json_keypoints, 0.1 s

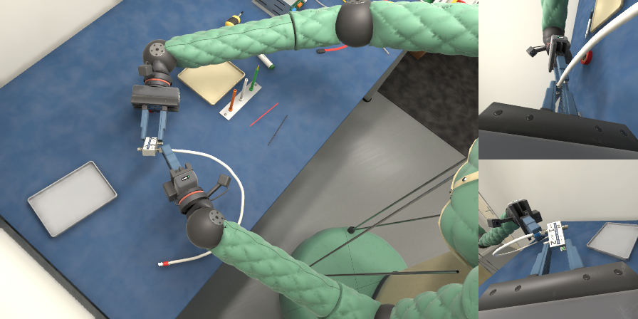R 783 218 128, -51 84 -17, 86 51 -7, 29. L 723 239 149, 86 -49 -12, -11 4 -99, 10. Camera 457 593 1112, 11 -41 -90, -83 -54 14
{"right": {"points": [844.8, 117.2, 148.4, 762.1, 205.7, 130.1, 804.0, 230.6, 126.5]}, "left": {"points": [619.0, 298.1, 162.7, 721.0, 240.0, 133.8, 724.5, 238.9, 163.5]}}

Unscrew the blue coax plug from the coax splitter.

{"right": {"points": [843.0, 119.3, 147.3, 771.9, 214.3, 127.2, 788.9, 224.7, 125.8]}, "left": {"points": [620.7, 297.4, 164.0, 722.0, 239.7, 127.7, 727.0, 238.0, 172.3]}}
